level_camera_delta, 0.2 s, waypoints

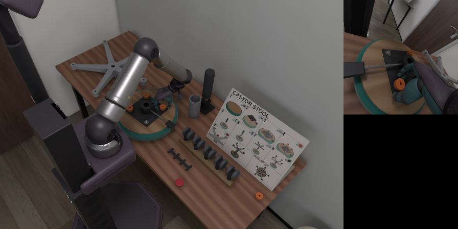R -39 1222 1057, 0 100 1, -100 1 -7, 44, tips 15 17 125, 24 76 125, 6 76 125, -10 40 66, -22 40 59. Base. Camera 1307, 1 77 64, 100 -1 0

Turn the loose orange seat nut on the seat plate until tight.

R500501500499429500501t500500500i500500500r500500500l500500500 B500500500
